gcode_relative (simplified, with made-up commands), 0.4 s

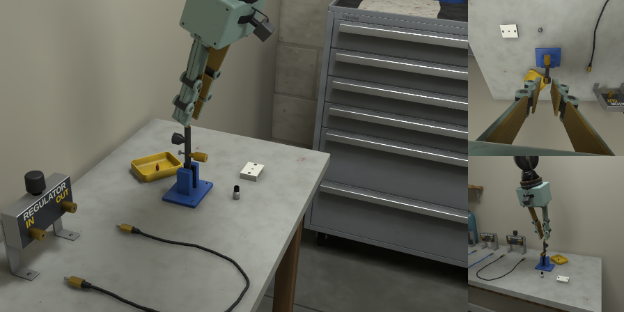R 775 -370 184, 34 -5 -94, 15 99 0, 24. Camera 373 479 606, 30 -82 -48, -93 -36 3

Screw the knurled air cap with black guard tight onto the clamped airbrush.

G91 G1 X-36.5 Y-9.3 Z-17.0 A-2.8 B9.8 C19.8 S24.0
